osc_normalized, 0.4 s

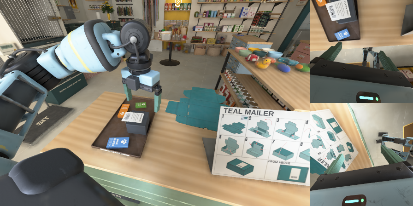R 447 -265 376, 0 0 -100, -99 -13 0, 110. L 457 247 305, 2 1 -100, -1 -100 -1, 110. Base. Head 30 38. Camera 194 44 557, 69 40 -61, 50 -87 0

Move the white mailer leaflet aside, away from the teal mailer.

[0.000, 0.000, 0.000, 0.000, 0.000, 0.000, -1.00, 0.000, 0.000, 0.000, 0.000, 0.000, 0.000, -1.00, 0.235, -0.372, 0.114, 0.000, 0.000]
